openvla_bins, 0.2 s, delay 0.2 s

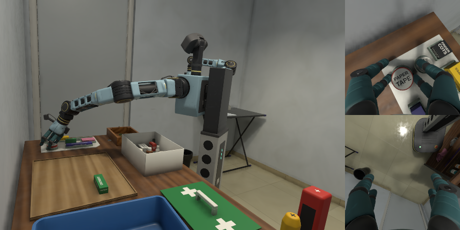R 136 -219 1771, -8 98 19, -48 13 -87, 112, tips 19 -66 131, 19 66 131, -19 66 131, -19 -66 131. L -632 144 1114, -57 81 15, -2 -19 98, 55, tips 19 36 131, 19 -35 131, -19 -29 130, -19 29 130. Base. Camera 439, 8 -98 -19

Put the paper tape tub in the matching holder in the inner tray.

128 128 128 128 128 128 255 128 128 128 128 128 128 128 128 128 128 128 128 128 128 128 128 128 128 135 128 128 128 128 128 128 128 127 128 128 130 128 128 128 128
